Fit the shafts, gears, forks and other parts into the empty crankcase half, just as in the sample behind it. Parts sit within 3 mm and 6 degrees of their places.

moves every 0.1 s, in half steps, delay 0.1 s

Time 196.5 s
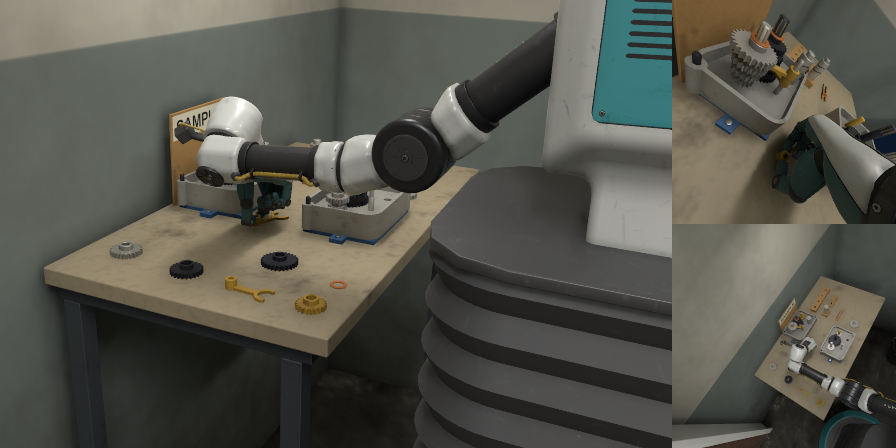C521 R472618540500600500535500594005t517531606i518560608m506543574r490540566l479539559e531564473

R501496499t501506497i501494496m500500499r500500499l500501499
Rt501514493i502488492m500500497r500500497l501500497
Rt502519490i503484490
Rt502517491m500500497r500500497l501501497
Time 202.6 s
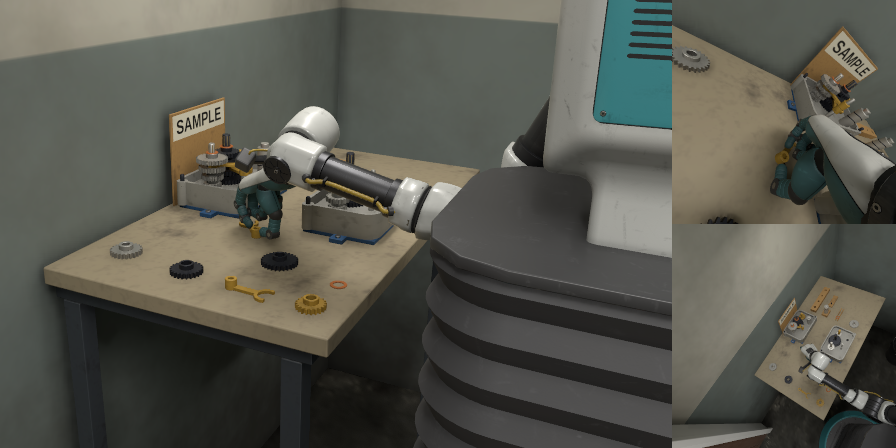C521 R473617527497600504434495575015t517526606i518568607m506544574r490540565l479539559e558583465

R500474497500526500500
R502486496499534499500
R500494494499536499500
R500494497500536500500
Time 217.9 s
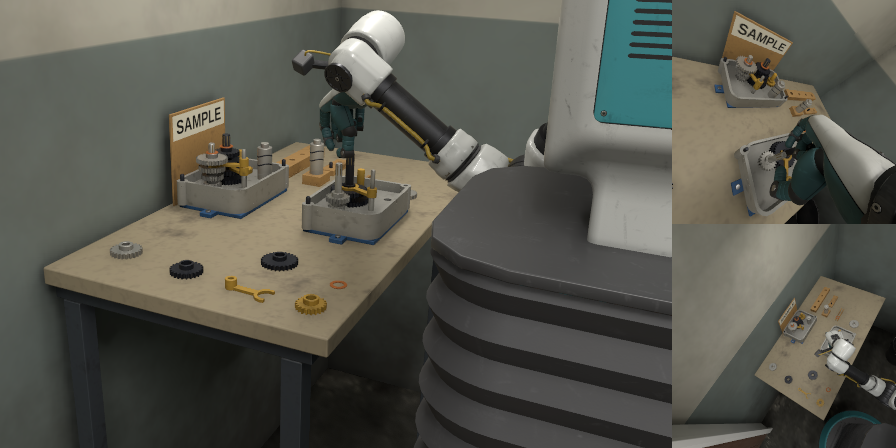C521 R502585534503600501460500592018t517524607i517570608m507544574r490541564l478540558e571581482

R403524460498472504500r500499501
R403522460497472505500l500499501
R402522459497472505500
R402522459497470505500
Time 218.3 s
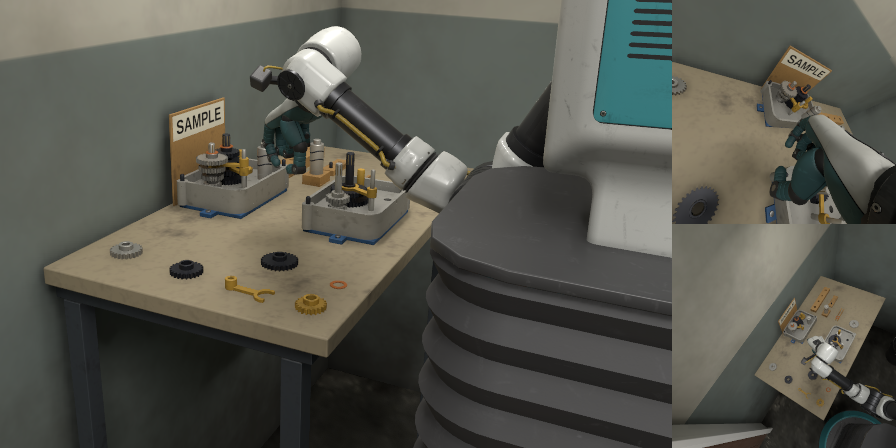C521 R478592525500600498440502580018t517524607i517570608m507544574r490540566l478539560e553580469

R403522460498470504500
R403522460498472504500
R403522460497472505500
R405522459496472504500
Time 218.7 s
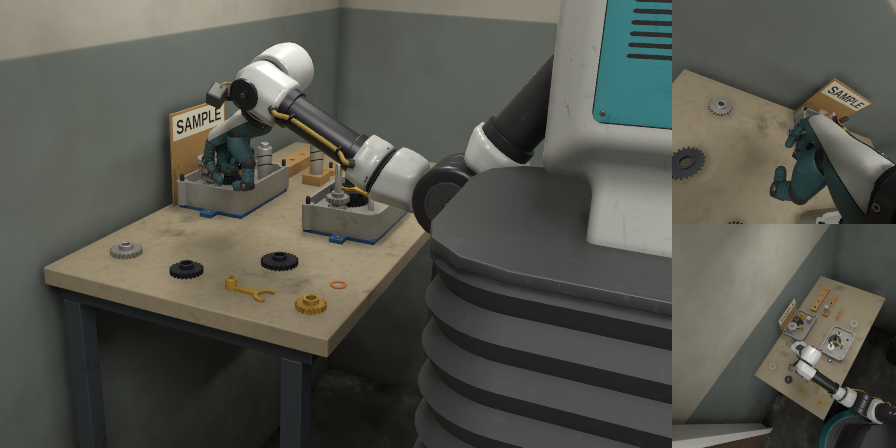C521 R457597517499600496424502565018t517524607i517570608m507544574r490540566l478539560e541574464

R405522459496472504500
R402522459497472505500
R405524462497472505500
R409526463497474505500
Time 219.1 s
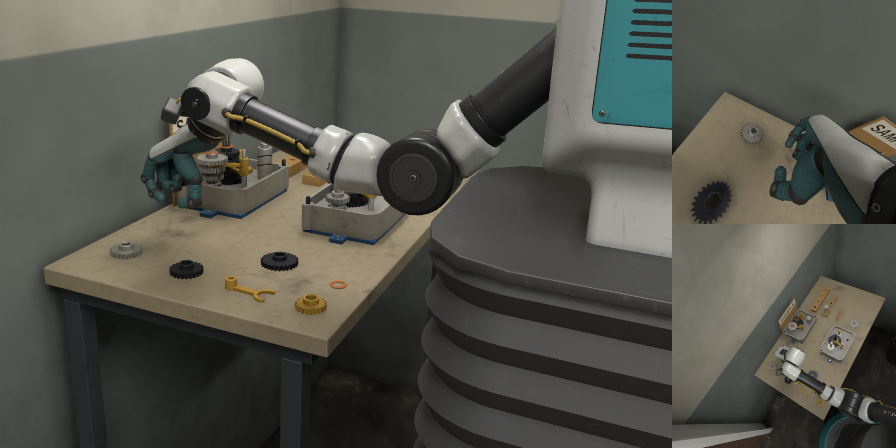C521 R437602508498600493412502548018t517524607i517570608m507544574r490540566l478539560e529565463

R425532470498478504500
R450542480498486504500
R475540490500494503500
R493524495499498501500
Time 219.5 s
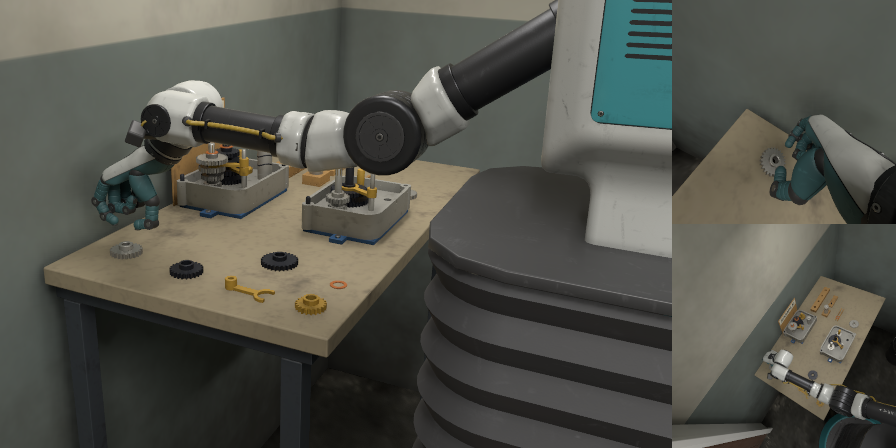C521 R425611504497600491407501537018t517524607i517570608m507544574r490540566l478539560e521555465

hold
hold
hold
hold
hold
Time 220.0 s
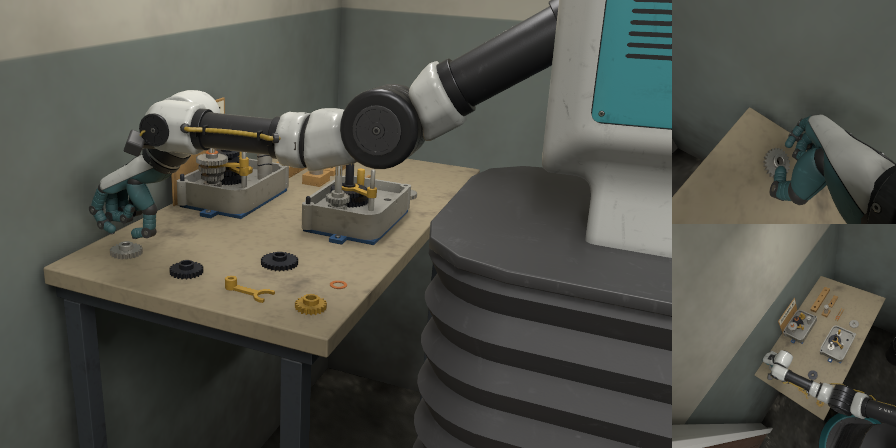C521 R425612504497599490407501537018t517524607i517570608m507544574r490540566l478539560e520554465

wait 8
R503510500501500501500
R505524503
R507526502
R503514500
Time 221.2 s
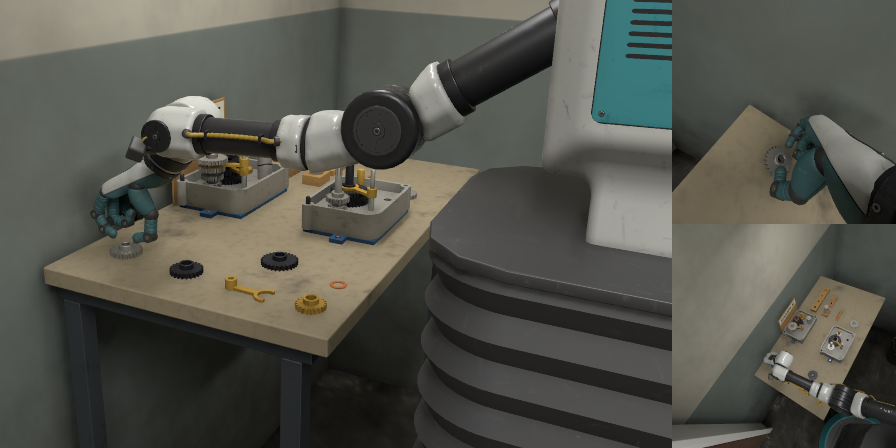C521 R425616504496600491407500537018t517524607i517570608m507544574r490540566l478539560e521555466

R500504497
hold
hold
hold
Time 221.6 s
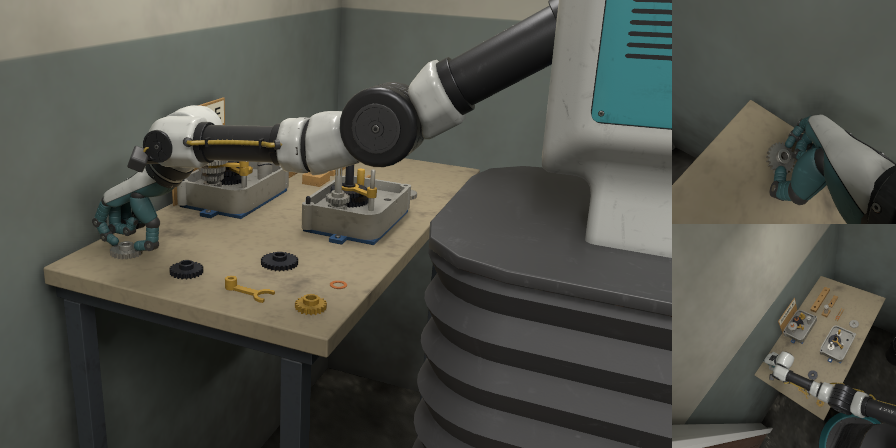C521 R425617504496600491407500537018t517524607i517570608m507544574r490540566l478539560e520554466

R503498497t501505500i501495500
R501500499
Ri501494500
Ri500495500
Ri500495500
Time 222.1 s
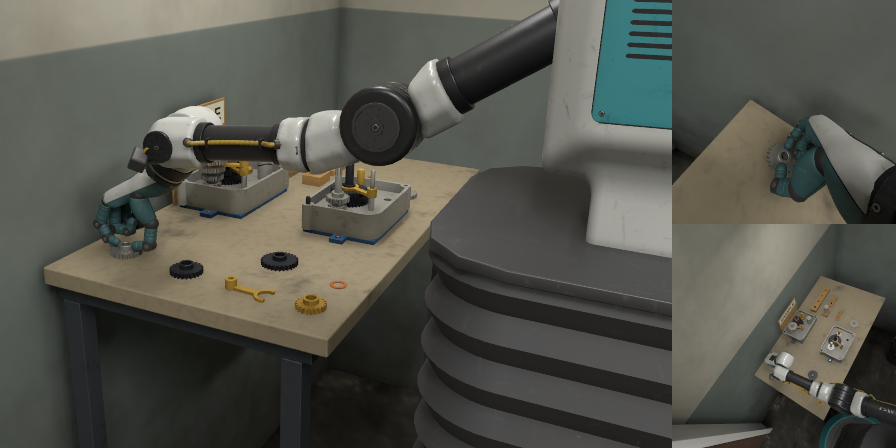C521 R425617505496600491407500537011t517528607i518564608m507544574r490540566l478539560e520554466

Rt500502500i500500499
Rt500500499i500499499
Rt500506497i501493497m500500499r500500499l501501498
Rt501512494i503485493m500500497r500500497
Rt502518492i504482490l501500497
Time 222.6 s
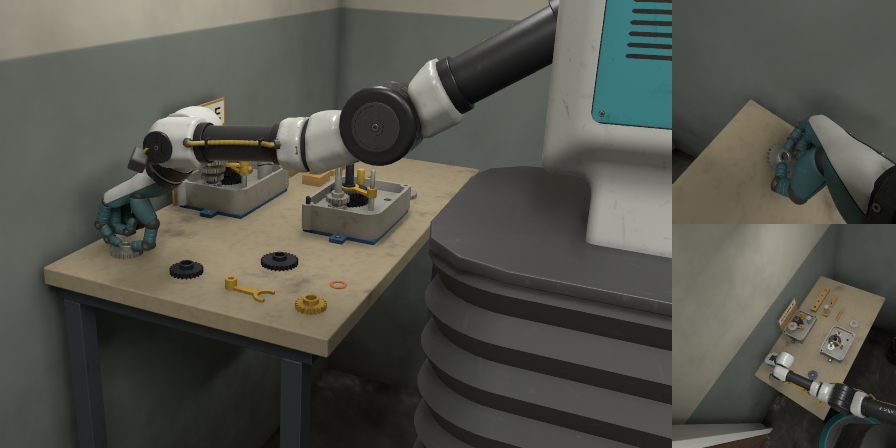C521 R425618505496600491407500537008t517529606i518562607m507544573r490540565l479539559e520554466

Rm500500497r500500497l501500497
Rt502519491i504481489m500500497r500500497
R502492496m500500497l501500498
R502486496m500500497r500500497l500500498
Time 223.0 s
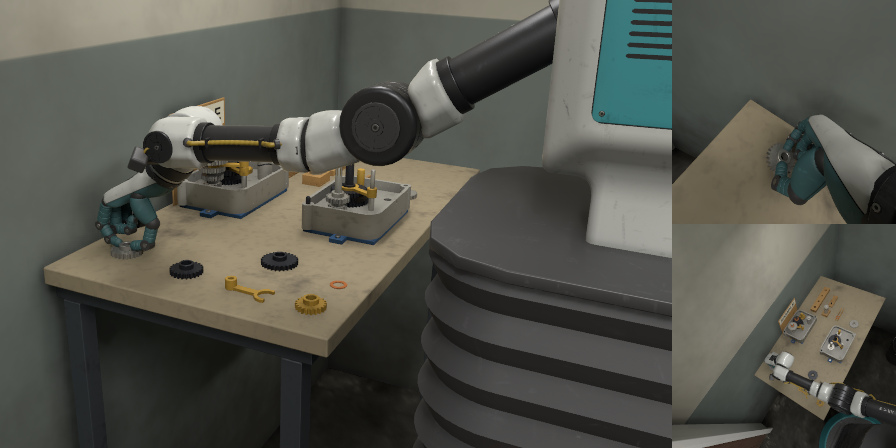C521 R425617505496600491407500537008t518530607i518562608m507544569r490540562l479539556e520554466

R502470496
R501456499t502519490m500500497r500501497l500500498
R501466499
R501482499m500500497r500501498l500501498
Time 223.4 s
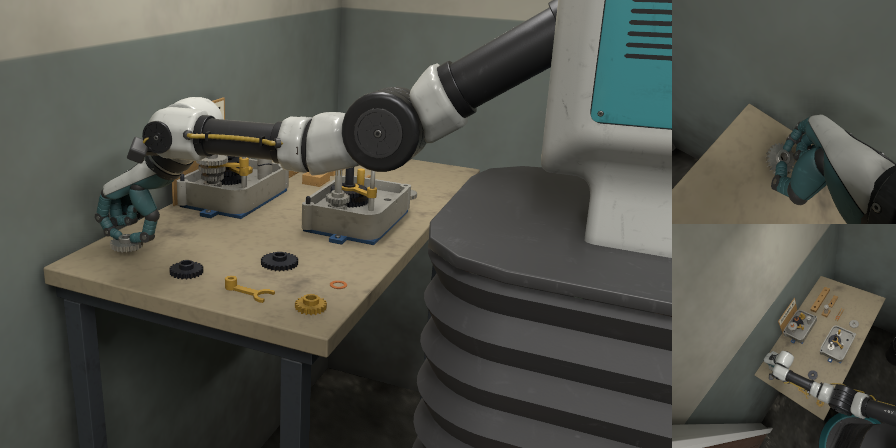C521 R425612505496600491407500537008t518530607i518562609m507544566r490541559l479539553e521555466

hold
hold
R523486487m500501499r500501499l500501499
R547474477
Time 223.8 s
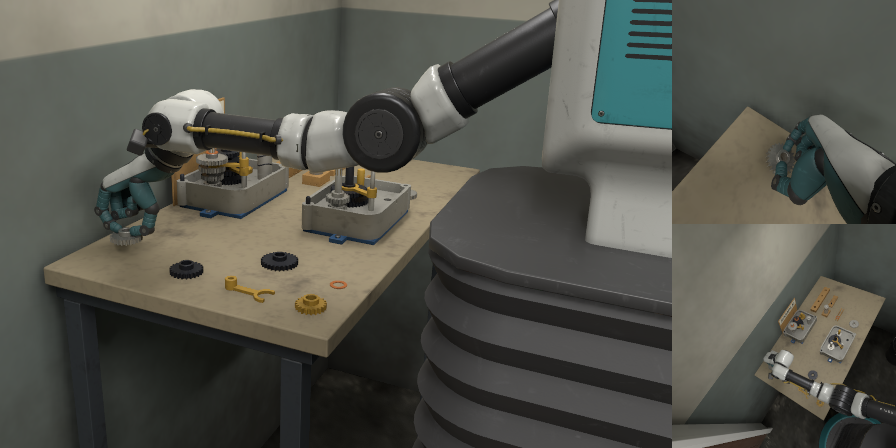C521 R426611504496600491407500537008t518530607i518562609m507544564r490541557l478540552e523558465

R558472472
R554474476r499501499l500501499
R534484484
hold
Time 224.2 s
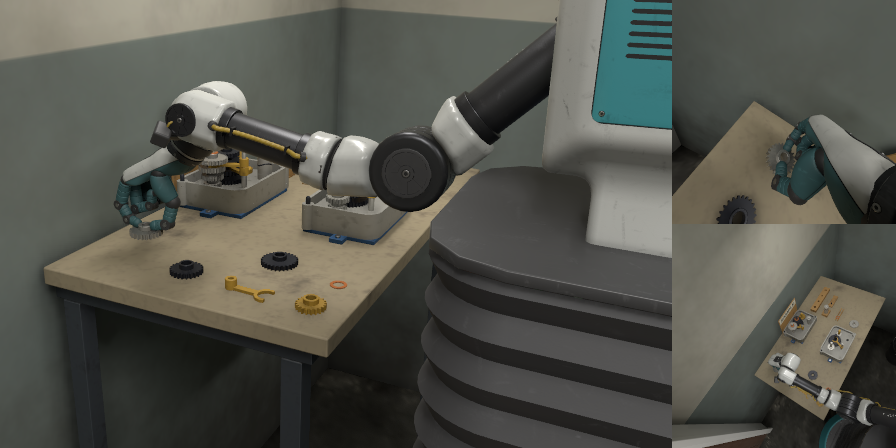C521 R437607500496600491407499537008t518530607i518562609m507545563r490542556l478542551e532568459

hold
hold
hold
B498503498
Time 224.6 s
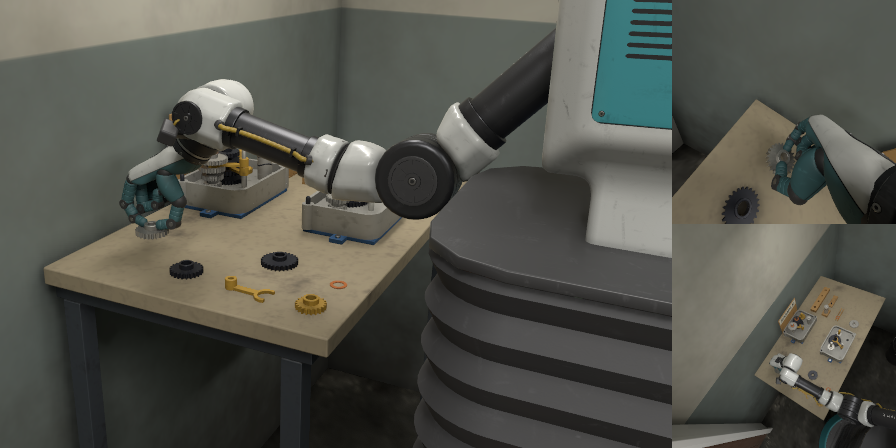C521 R437606500496600491407500537008t518530607i518562609m507545563r490543556l478542551e531568459

B491511491
B483522482
B477530476
B475532474
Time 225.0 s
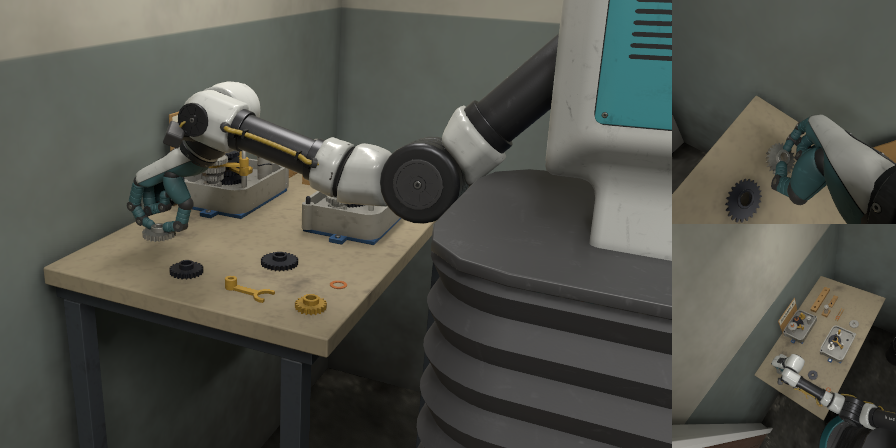C521 R442607498496599491409500541008t518530607i518562609m507545563r490543556l478542551e537568450

R502494496 B478528477
B485520484
B494509493
hold
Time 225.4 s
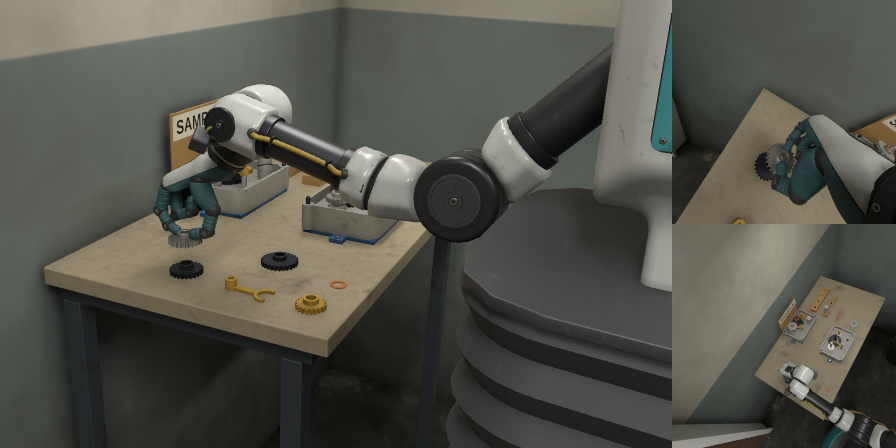C521 R452605490495600492411499546008t518530607i518562609m507545563r490543556l478542551e542568442

hold
hold
hold
hold
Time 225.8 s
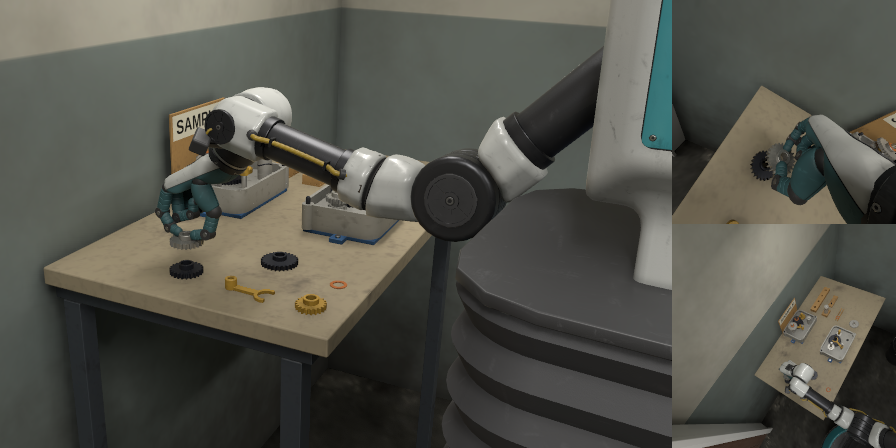C521 R451607493495599491411500546008t518530607i518562609m507545563r490543556l478542551e542568442

hold
hold
hold
hold
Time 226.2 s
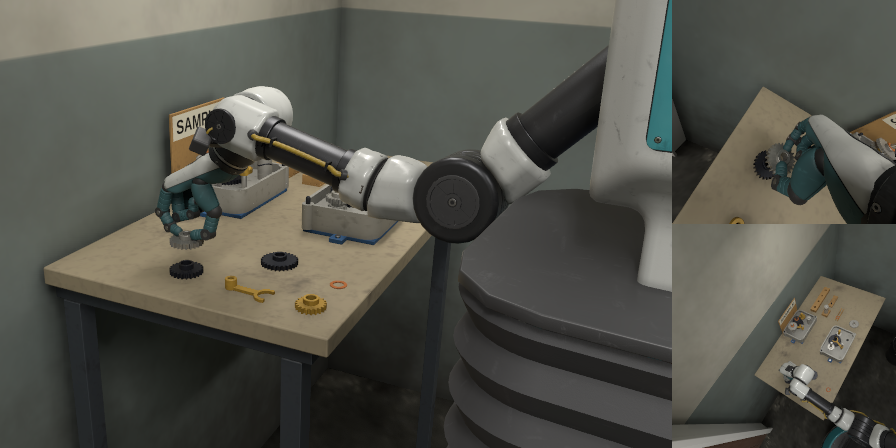C521 R452606491495600491411500546008t518530607i518562609m507545563r490543556l478542551e542568442

hold
R510470505501496501500
R520450514503492503500
R540444539507486505500
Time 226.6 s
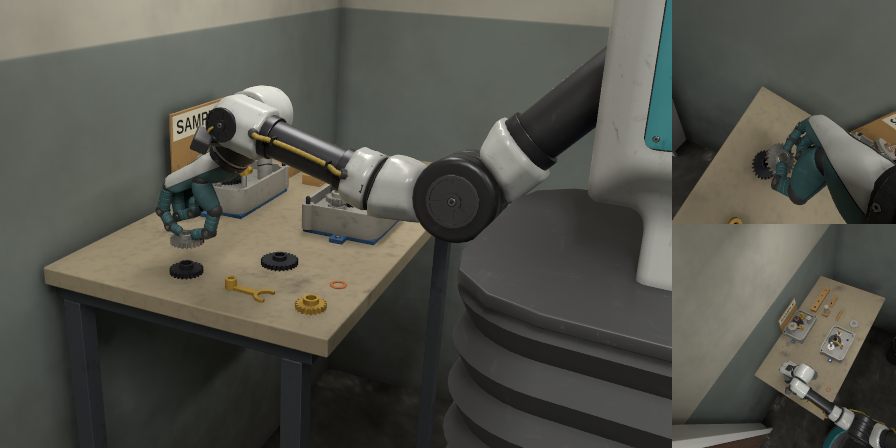C521 R453603493495600492410499544008t518530607i518562609m507545563r490543556l478542551e543568443

R559458557508478506500
R569464569509474508500
R574466571509472508500
R572466570509472508500
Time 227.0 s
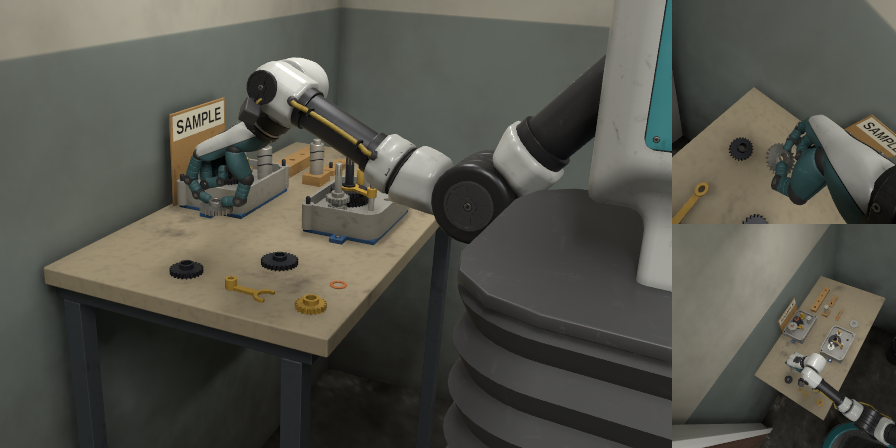C521 R465595505491600497405492530008t518530607i518562609m507545563r490543556l478542551e554572456

R572468570509472508500
R569468569509472508500
R571468571509472508500
R571468571508472509500
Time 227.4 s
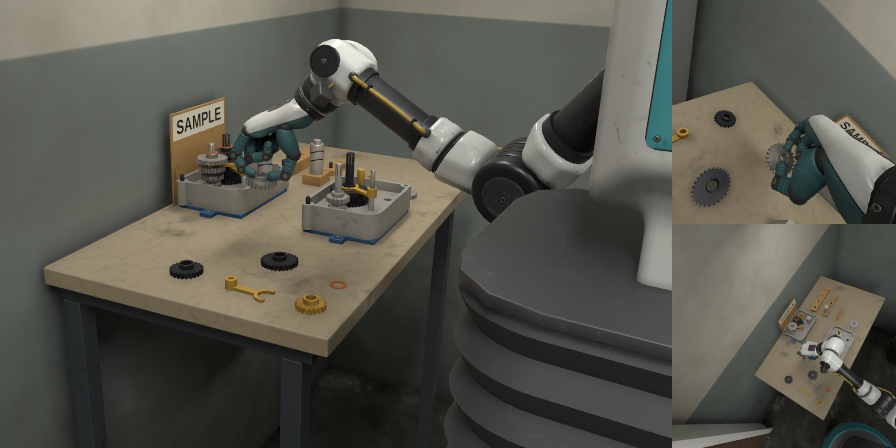C521 R479589521486599502401485509008t518530607i518562609m507545563r490543556l478542551e570570474

R572468570508474509500
R572468570509474508500
R570472567509474508500
R556486554507478507500
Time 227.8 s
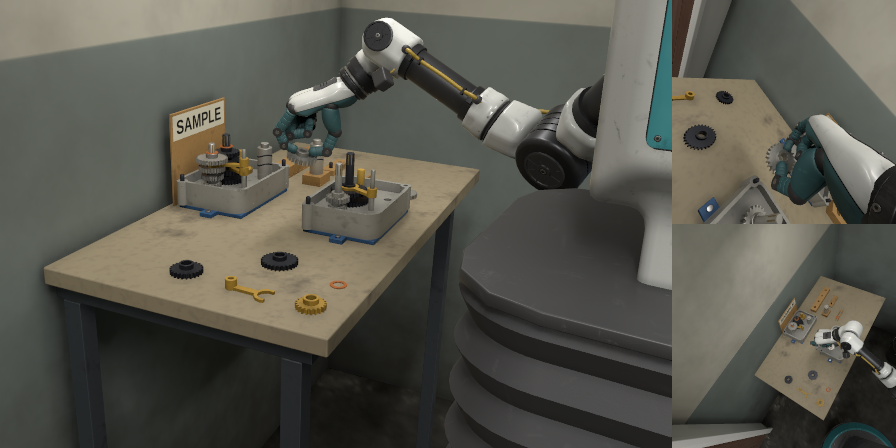C521 R494583536479598505403480488008t518530607i518562609m507545563r490543556l478542551e586561489

R540500539504484504500
R519502518
R505498503
hold
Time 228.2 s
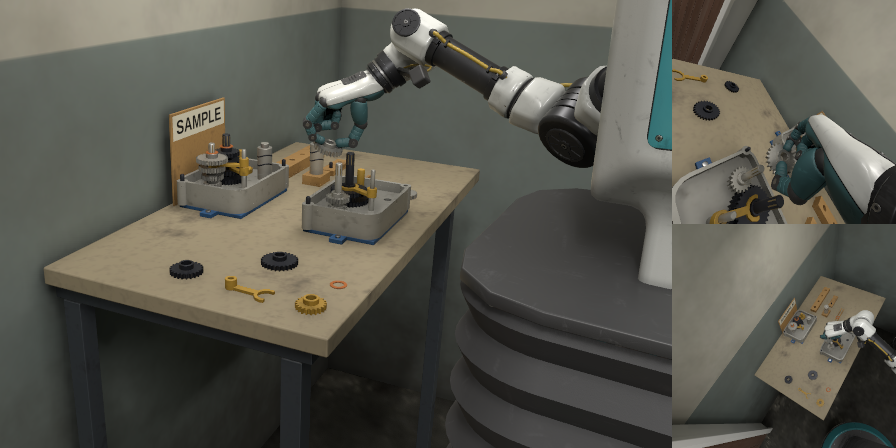C521 R501583544476597505405478479008t518530607i518562609m507545563r490543556l478542551e589557493

hold
hold
hold
hold
R512502489
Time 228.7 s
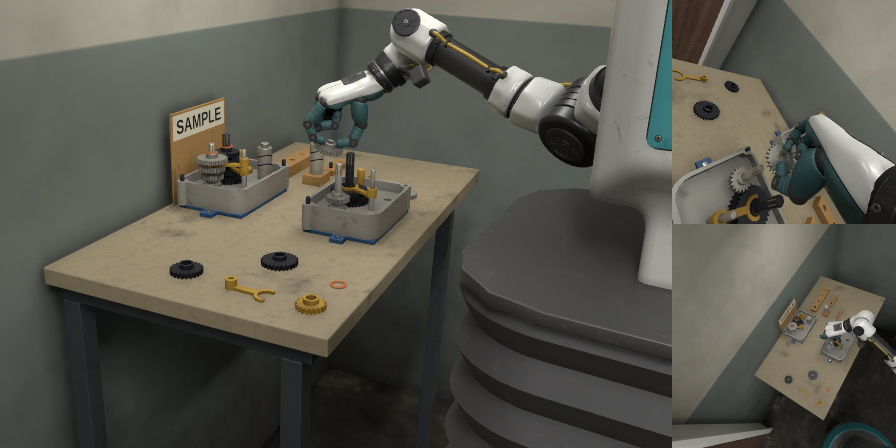C521 R501583544476597505405478479008t518530607i518562609m507545563r490543556l478542551e589557493

R524510482500504500500
R529514482499504499500
R524514484499504499500
R513508491
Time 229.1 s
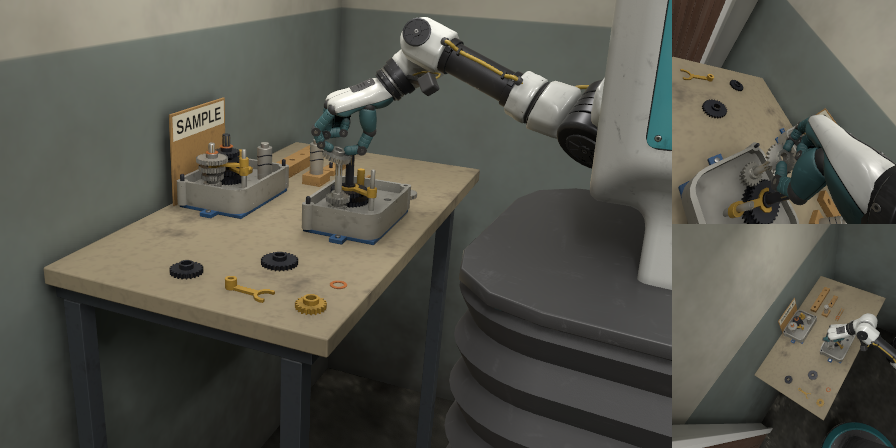C521 R506587541477597505404478481008t518530607i518562609m507545563r490543556l478542551e597558492

R503506495
R499502499
R497502500499500499500
R496500501492500488500
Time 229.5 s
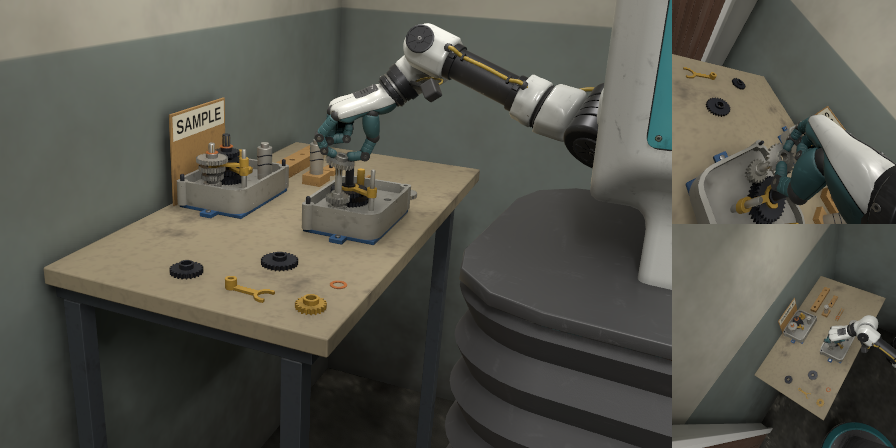C521 R506588541477597505404479482008t518530607i518562609m507545563r490543556l478542551e597558492

R496500501484500476500
R496498501481500469500
R494500500482500471500
R496498498488500481500
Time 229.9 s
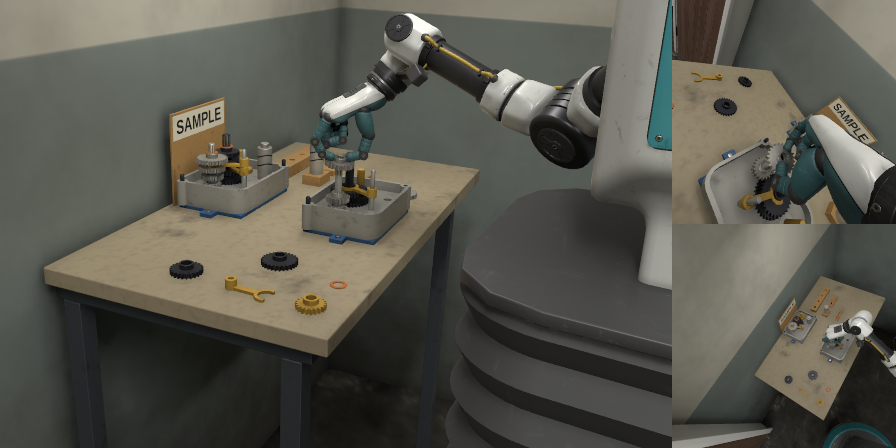C521 R505590541496600493402495484008t518530607i518562609m507545563r490543556l478542551e582556492

hold
R504494496
hold
hold
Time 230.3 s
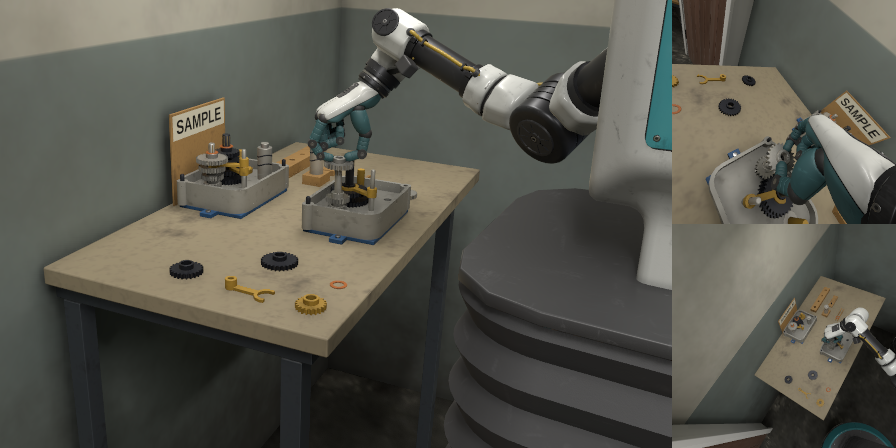C521 R506590541499600490401498484008t518530607i518562609m507545563r490543556l478542551e580556492

hold
R500516497
R500536497
R502546496499500499500
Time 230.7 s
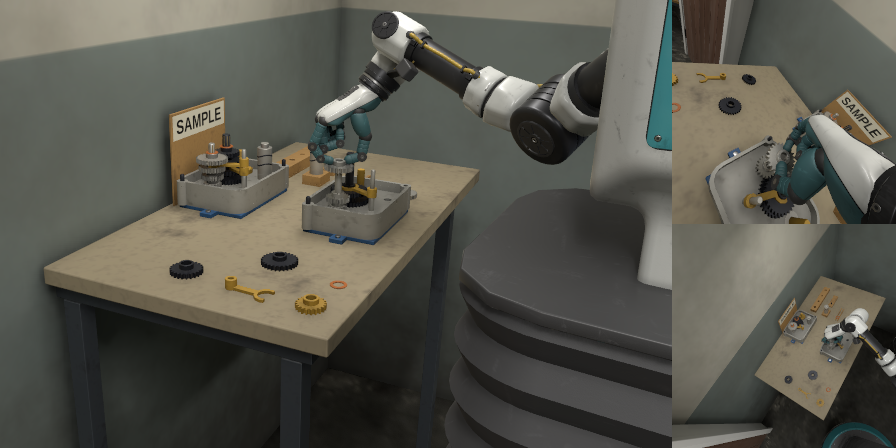C521 R505594541499600490401498484008t518530607i518562609m507545563r490543556l478542551e579557491

R502540496
R502528496
R502516496
hold
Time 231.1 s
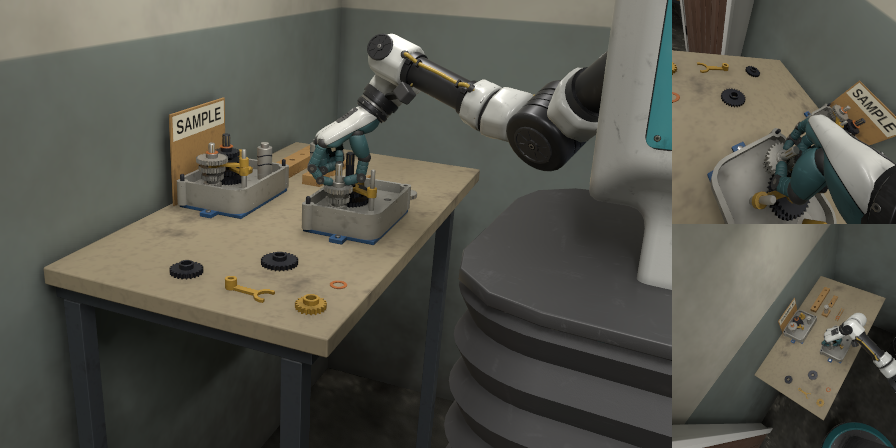C521 R505601541500599490401498484008t518530607i518562609m507545563r490543556l478542551e578558490

hold
R501498499t501514493i503484491
Rt500505498i501494497
Rt500499500i499501500
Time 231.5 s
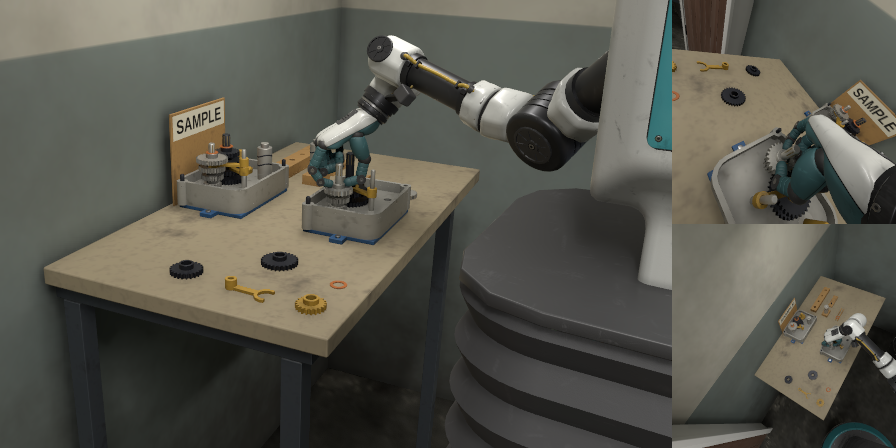C521 R505601541500599490401498484008t518530607i521562609m507545563r490543556l478542551e578558490

Rt500496501i496503500
Ri499503500
Rt500497500i499502500
Ri499502500
R500480497t499496500i499505500m500499504r500500503l501499503
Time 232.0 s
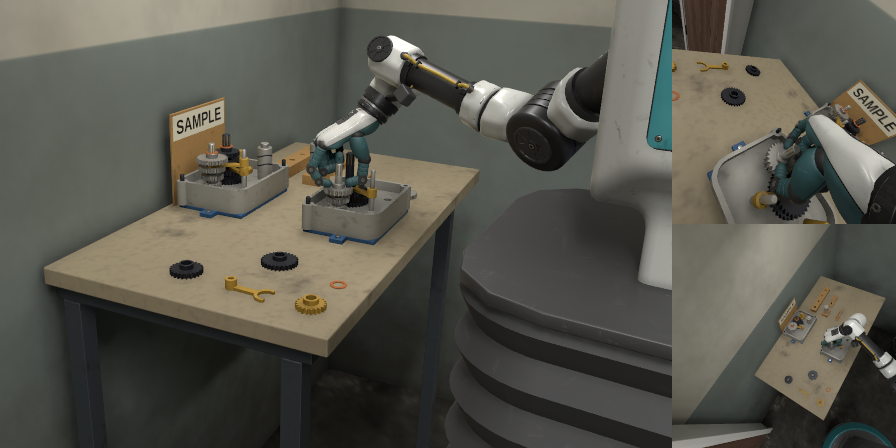C521 R506601541500599490401498484012t518527607i518564609m507545563r490543556l478542551e578558490

R502452496t499496500i499505500m500498507r500499504l500499503
R497428487t500499500i500503499m500498508r500498507l501498506
R488418471501496499500t500502500i500500499m499500506l500499504
R472440447503490500500m499501504r500500504l500500503
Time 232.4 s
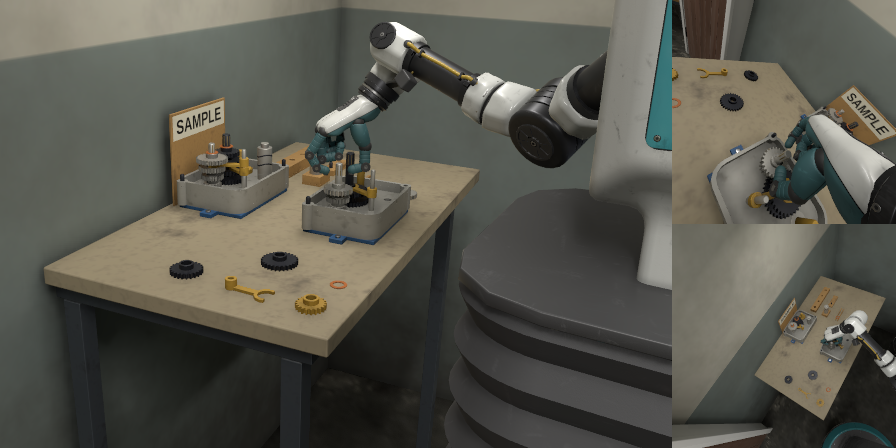C521 R505591540500600490401498483017t517524607i517569608m507543570r490541561l478540555e579557491

R458482425503486500500i500499500m500501503r500500502l500500502
R452520409503484500500m500500502r500500502
R449528406504484502500
R449528406504484502500r500500502l501500501
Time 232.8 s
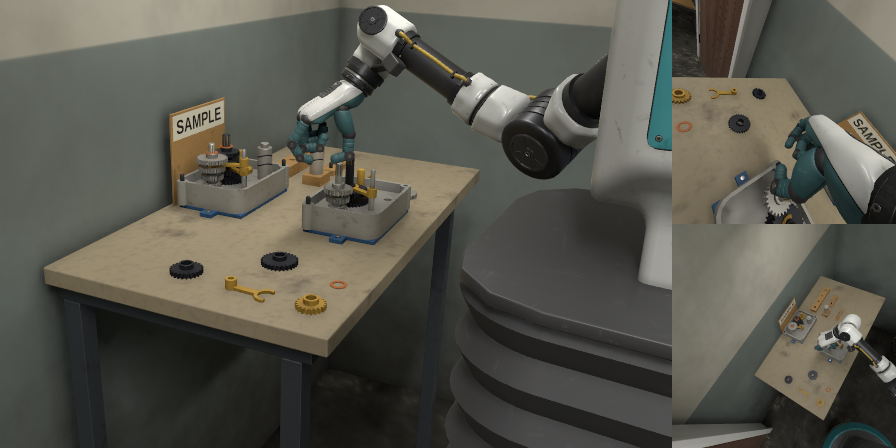C521 R496589524501600493404499474014t517526607i517568608m506544574r490541564l478540558e573564483

R449528406504484502500
R450528408504484502500
R449528406504484502500l500499501
R449528406503484500500r500499500
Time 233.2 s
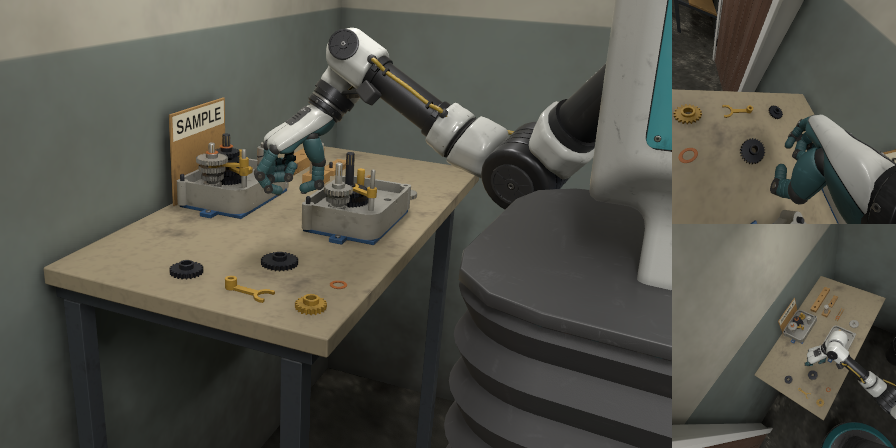C521 R485596505500600496407499462014t517527607i517568608m506543574r490541566l479540559e564571469

R449528406503484500500
R450530408506484500500l501500500
R452534409506484500500
R459540424504486502500
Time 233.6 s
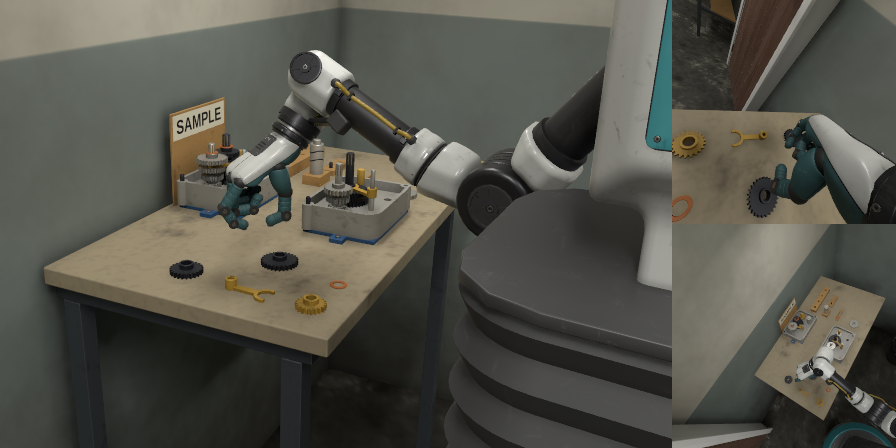C521 R475603486500600499412500452014t517526607i517568608m506543574r490540566l479539559e554574453

R475546450
R490540477501496501500
R499520493
R500502497
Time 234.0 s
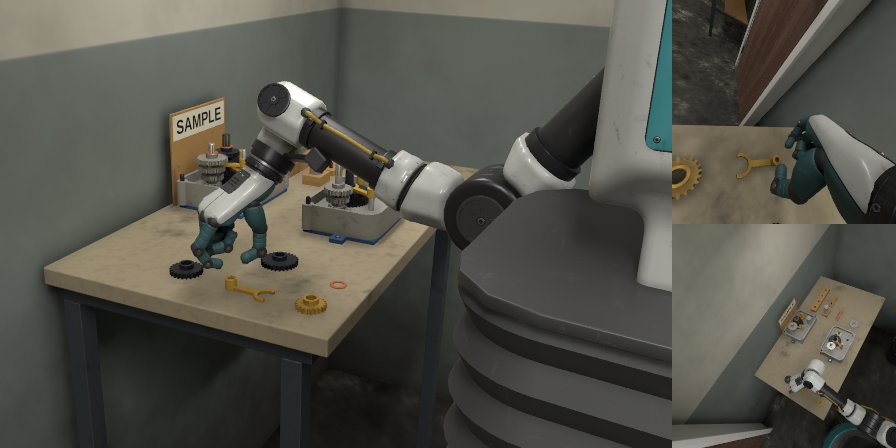C521 R470612478500600500415500447014t517526607i517568608m506543574r490540566l479539559e552574447

hold
R500496497
hold
hold
hold
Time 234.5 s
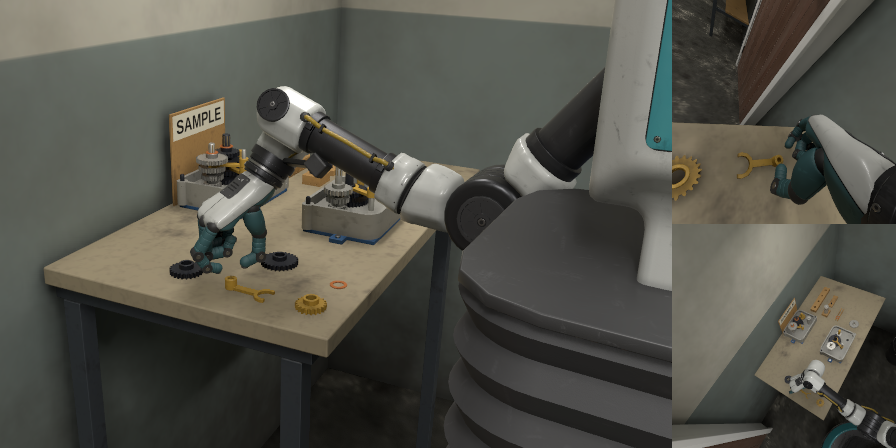C521 R470612478500600500415500447014t517526607i517568608m506543574r490540566l479539559e552574447

R499512501
R497526503500502497500
R499526501
R500516500
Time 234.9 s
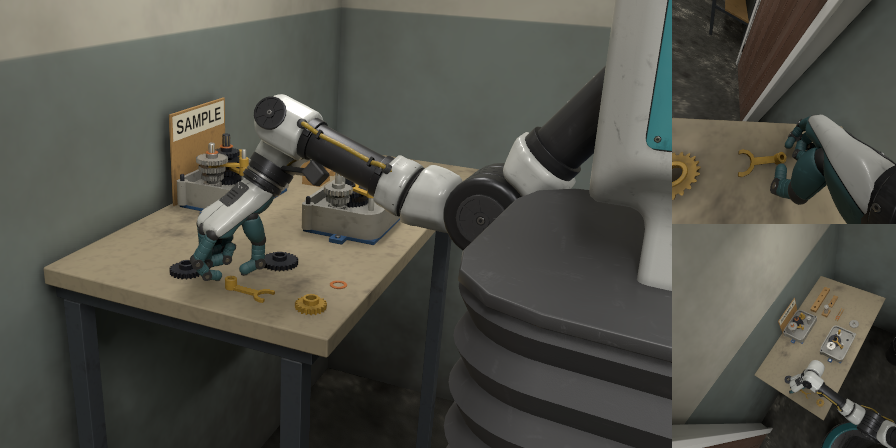C521 R470616478501600500415501448014t517526607i517568608m506543574r490540566l479539559e552574448

R500506497
R500500497
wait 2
R501498499t501505500i501495500
hold
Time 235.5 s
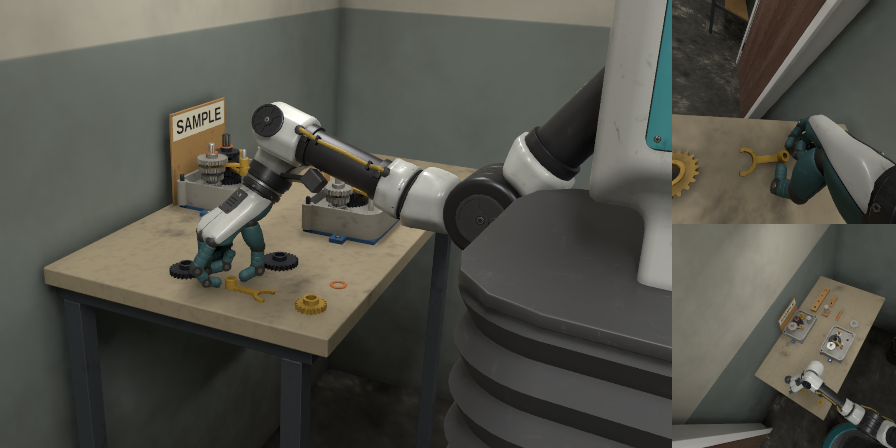C521 R469618478501600500415501448014t517526607i517568608m506543574r490540566l479539559e552574448

Ri500495500
Ri500495500
Ri501495500
Rt500501500i501495500
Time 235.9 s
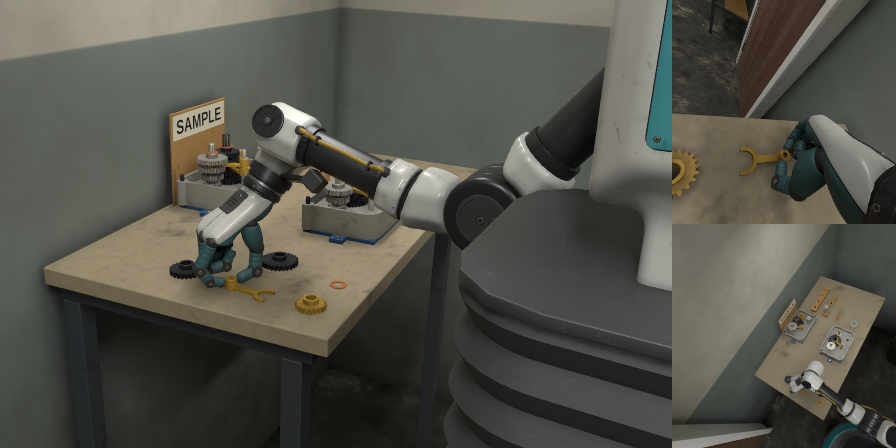C521 R469618478501600500415501448006t518532607i518562608m506543574r490540566l479539559e552574448

Ri500499499
Rt500506496i501494496m500500499r500500499l500500499
R500498497t501513492i502488492m500500497r500500497l500500497
Rt502518489i504483489
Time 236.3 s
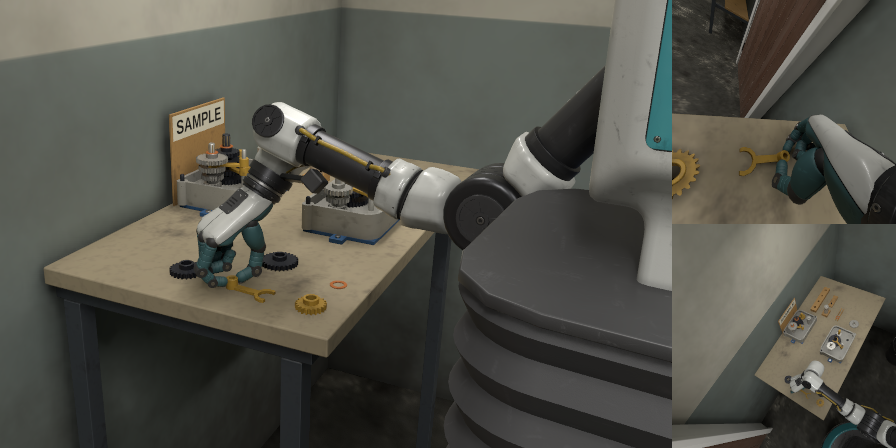C521 R469618478501600500415501448004t518533606i518560607m506543573r490540565l479539558e552574448

Rt502516491m500500497r500500497
Rt501518491i504482489m500500497r500500497l501501498
Rm500500497l501501498
Rm500500497r500500497l501501498
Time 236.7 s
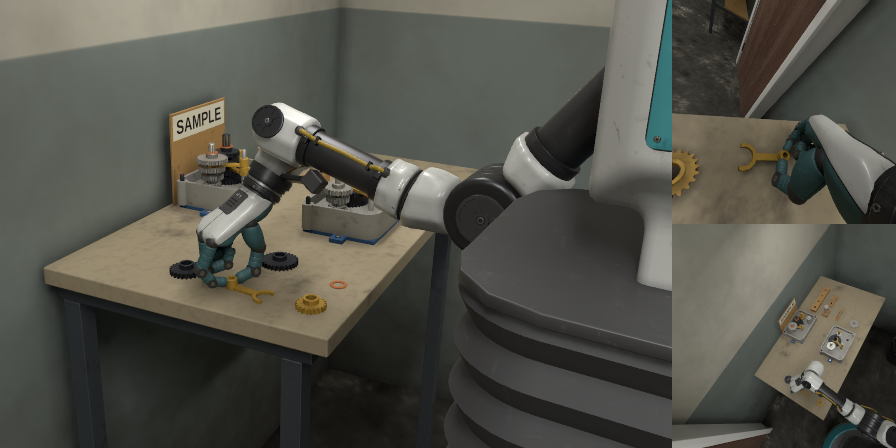C521 R469618478501600500415501448003t519533606i518559608m506543569r490540561l479540555e552574448

Ri504482489m500500497r500501497l500500498
R500494497
R501490499m500500497r500501497l500500498
R501480499
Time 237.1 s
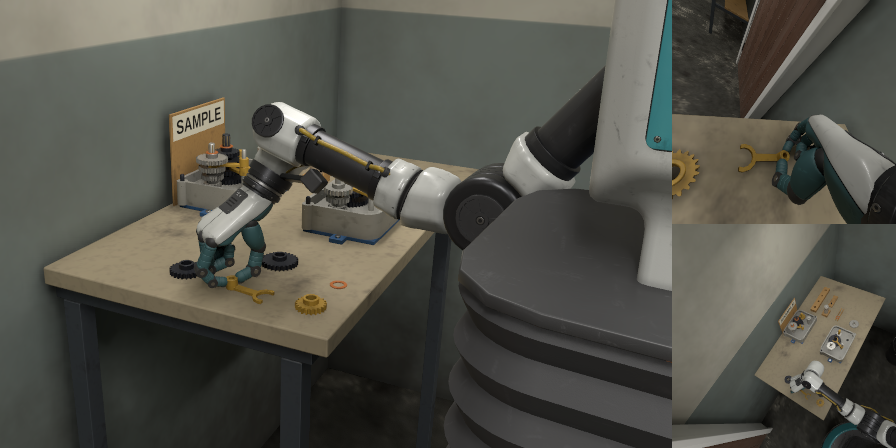C521 R469617478501600500415501448003t518533606i518559608m506543566r490541558l478540553e552574448

R501466499
R500466497i504482488m500501498r500501499l500501499
hold
hold
